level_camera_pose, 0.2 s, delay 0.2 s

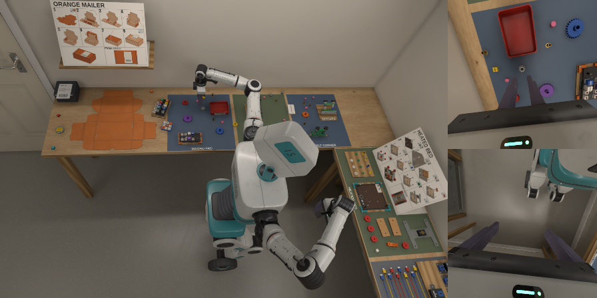R 567 1329 415, 0 100 0, -9 0 100, 128. L 1 1517 1239, 0 100 0, 8 0 -100, 27. Base. Camera 2394, 8 86 51, 100 -10 0
R642832354500600500491500600128 L500879560500600500508500400027 B500500500

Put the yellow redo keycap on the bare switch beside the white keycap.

L504880581500600501508501400027
